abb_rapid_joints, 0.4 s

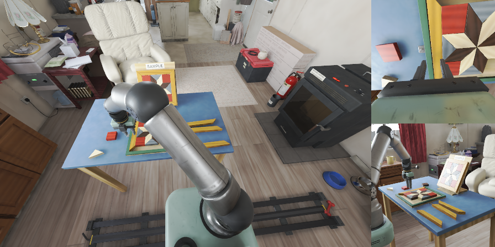R joints -45 45 -1 83 1 52 44, 468 424 62, 0 1 -100, 0 -100 0, 36. Torso joints 465. Base. Camera 7 141 690, 62 -6 -78, -10 -99 0
MoveAbsJ [-45.1,44.9,-0.5,83.2,0.6,51.6,44.2], vmax, fine, tool0;
g_MoveTo 35.6;
Set_torso [465.1];
Set_base [0.0,0.0,0.0];

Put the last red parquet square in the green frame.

MoveAbsJ [-49.5,57.8,-0.1,56.4,0.2,65.7,47.7], vmax, fine, tool0;
g_MoveTo 70.6;
Set_base [0.0,0.3,0.0];
